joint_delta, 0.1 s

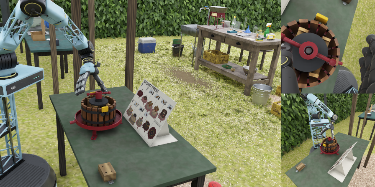R joints 22 42 65 128 95 -76 31, 599 128 260, 41 -46 -79, -47 -85 25, 152, tips 0 -93 176, 30 91 178, 0 91 178, -30 91 178. Torso joints 534. Base. Camera 1347 -1261 909, -28 88 -38, 94 33 6

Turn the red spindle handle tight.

R547493491502471532474500t500499500i500500500m500500500r500500500 B500500500
